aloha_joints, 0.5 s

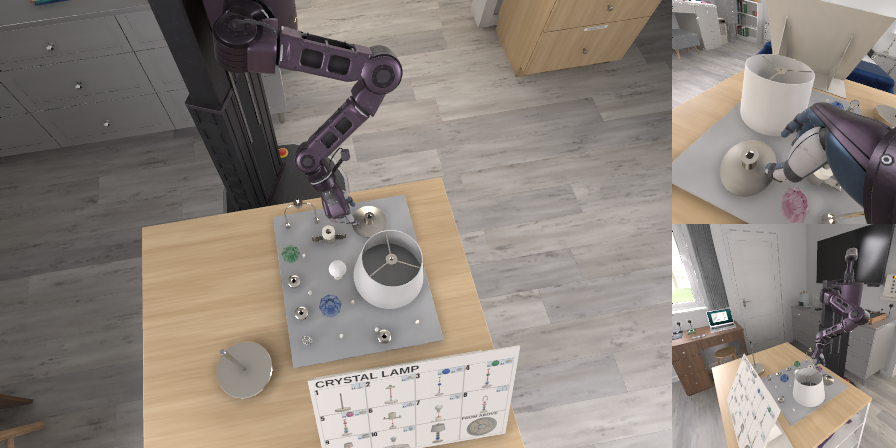R joints 79 -17 147 128 10 -74 -81, 358 -292 92, 43 21 -88, 43 -90 0, 27, tips 12 12 104, 13 67 106, 5 37 63, -8 34 56, -18 33 50. Torso joints 723. Base. Camera 499 -846 1248, -14 40 -91, 96 27 -3
[1.381, -0.295, 2.562, 2.230, 0.172, -1.293, -1.408, 0.34, 0.012, 0.012, 0.104, 0.013, 0.067, 0.106, 0.005, 0.037, 0.063, -0.008, 0.034, 0.056, -0.018, 0.033, 0.050, 0.723, 0.000, 0.000, 0.000]

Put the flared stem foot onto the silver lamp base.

[1.322, -0.360, 2.561, 2.052, 0.250, -1.128, -1.417, 0.19, 0.013, 0.023, 0.103, 0.014, 0.056, 0.105, 0.005, 0.037, 0.060, -0.008, 0.034, 0.054, -0.018, 0.033, 0.049, 0.722, 0.000, 0.000, 0.000]
